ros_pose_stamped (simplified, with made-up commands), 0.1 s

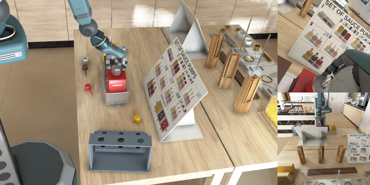R 492 -181 974, 4 6 -100, 86 -51 0, 30, tips 16 16 124, 14 78 125, 6 45 69. Base. Camera 24 -1144 1723, 41 65 -64, 88 -48 7
pose: {position: {x: 0.4922, y: -0.1809, z: 0.9739}, orientation: {x: -0.869, y: -0.494, z: -0.033, w: 0.018}}
gripper: {position: 0.0303}
thumb: {thumb_x: 0.0156, thumb_y: 0.0161, thumb_z: 0.1244}
index: {index_x: 0.0141, index_y: 0.0779, index_z: 0.1255}
middle: {middle_x: 0.0065, middle_y: 0.0450, middle_z: 0.0693}
base: {forward: 0.0000, left: 0.0000, turn_left: 0.000}

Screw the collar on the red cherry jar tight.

pose: {position: {x: 0.4920, y: -0.1815, z: 0.9732}, orientation: {x: -0.869, y: -0.494, z: -0.033, w: 0.018}}
gripper: {position: 0.0243}
thumb: {thumb_x: -0.0044, thumb_y: 0.0221, thumb_z: 0.1244}
index: {index_x: 0.0331, index_y: 0.0729, index_z: 0.1255}
middle: {middle_x: 0.0065, middle_y: 0.0450, middle_z: 0.0685}
